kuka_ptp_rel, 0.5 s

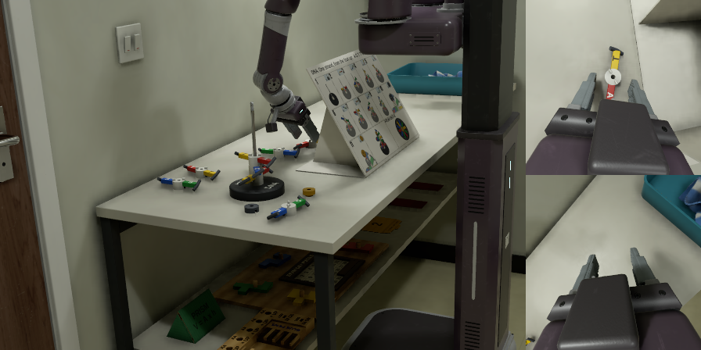R joints 69 27 42 102 -37 -29 8, 276 -559 1004, 46 -37 -80, -63 -78 0, 60. L joints -8 49 73 44 -117 -42 21, 351 13 841, -19 -57 -80, -95 32 0, 60. Torso joints 860. Base. Camera -517 1851 1350, 46 -84 -29, -88 -47 -6

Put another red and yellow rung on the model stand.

R: PTP_REL {A1 0.02, A2 0.23, A3 -0.46, A4 0.43, A5 0.21, A6 -0.19, A7 -0.26}
L: PTP_REL {A1 -2.11, A2 4.29, A3 1.13, A4 -5.65, A5 1.70, A6 0.41, A7 0.65}
